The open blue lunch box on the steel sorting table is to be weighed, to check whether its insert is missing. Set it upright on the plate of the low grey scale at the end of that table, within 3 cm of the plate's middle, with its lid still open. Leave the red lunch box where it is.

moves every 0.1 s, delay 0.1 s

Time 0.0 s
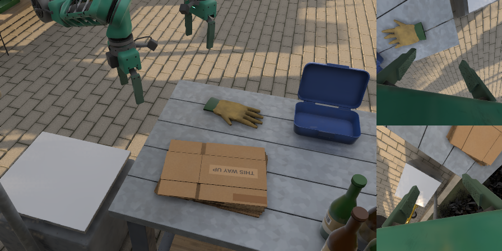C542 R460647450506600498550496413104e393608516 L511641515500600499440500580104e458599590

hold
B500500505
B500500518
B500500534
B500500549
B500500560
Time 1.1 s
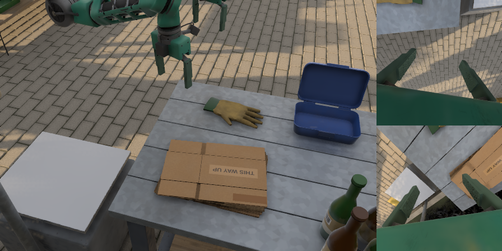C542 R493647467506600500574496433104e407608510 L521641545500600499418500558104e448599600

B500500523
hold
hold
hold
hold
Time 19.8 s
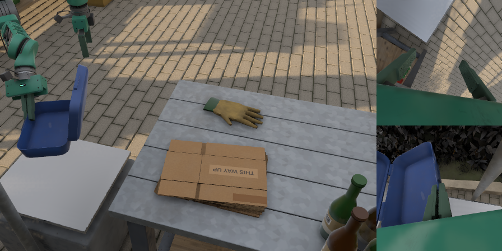C542 R382672441518557420402515489002e321643572 L403668549499600500490500600104e397626641

R500522501e500520500 L500522500e500521500
R500526500e500522500 L500526501e500523501
R501524499e500522500 L500525500e500523501
R500521500e500522500 L500521500e500521500
R500519500e500521500 L500520499e500521500
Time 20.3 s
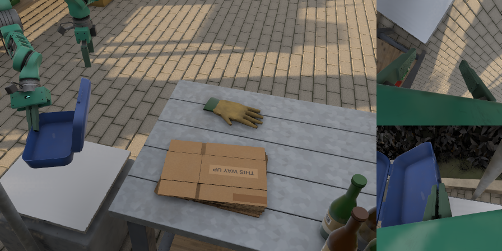C542 R382684441517557420402515489002e321652572 L403680550500600500490500600104e397637642

R500519500e500521500 L500520500e500521500
R500516500e500521500 L500517500e500519499
R501510500e500517500 L500510499e500515499
R501502499e500508499
hold
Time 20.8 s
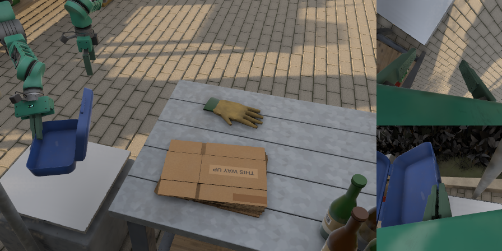C542 R382693441517557420402515489002e321663572 L403689550500600500490500600104e397647642

R500498499
hold
hold
R497507506
R493515512500501499500
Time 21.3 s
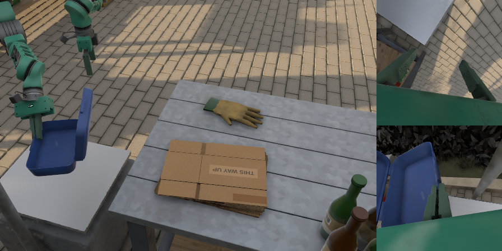C542 R381692441518557420402515489002e321663572 L403689549500600500490500600104e397647641

R487526522500503499500
R484532527499503499500
R482538531499504500500
R481539531500505500500
R481539531500505499500
